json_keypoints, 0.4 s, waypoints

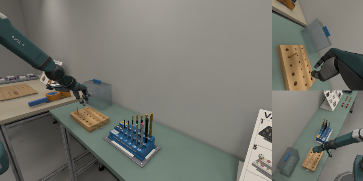R 510 -57 141, 11 -25 -96, 98 19 7, 3, tips 15 34 124, 16 61 126, 6 43 74. Base. Camera 15 -613 460, 85 40 -33, 44 -90 2
{"arm": {"points": [496.7, -27.1, 256.8, 499.0, -59.3, 140.7, 521.8, -55.0, 142.2], "thumb": [15.3, 33.6, 124.1], "index": [15.5, 60.5, 125.8], "middle": [6.3, 43.1, 74.3]}, "base": [0.0, 0.0, 0.000]}

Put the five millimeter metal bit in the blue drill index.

{"arm": {"points": [495.1, 47.6, 226.7, 503.2, 17.3, 110.3, 525.1, 25.4, 112.1], "thumb": [15.2, 33.7, 124.2], "index": [15.5, 60.4, 124.9], "middle": [6.3, 43.1, 74.4]}, "base": [0.2, 0.0, 0.000]}
